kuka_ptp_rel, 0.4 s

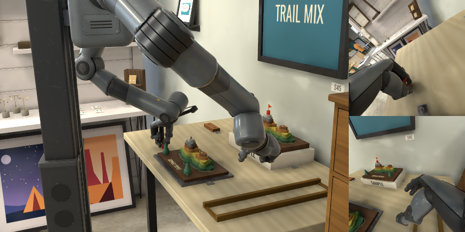R joints 26 65 -67 99 125 -10 -17, 461 -164 120, -16 65 -74, 97 24 0, 64, tips 17 6 124, 27 87 125, 6 87 125, -13 41 66. L joints -25 9 -30 93 -24 -101 150, 230 275 21, -1 4 -100, 53 -84 -4, 5, tips 17 -37 124, 24 -58 124, 6 -58 125, -13 -40 66. Torso joints 915. Base. Camera 111 -1261 566, 10 96 -27, 99 -11 -3

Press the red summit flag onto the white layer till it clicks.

R: PTP_REL {A1 -0.06, A2 0.00, A3 0.07, A4 -0.01, A5 0.01, A6 -0.03, A7 -0.04}
R: GRIP(63.9)
L: PTP_REL {A1 -0.38, A2 0.02, A3 0.03, A4 1.09, A5 -0.25, A6 -0.65, A7 -0.40}
L: GRIP(0.0)
L: SET_thumb({thumb_x 1.0, thumb_y -4.1, thumb_z -2.5})
L: SET_index({index_x -0.9, index_y 3.7, index_z -1.8})
L: SET_middle({middle_x 0.0, middle_y 3.2, middle_z -1.6})
L: SET_ring({ring_x 0.0, ring_y -0.1, ring_z -2.1})
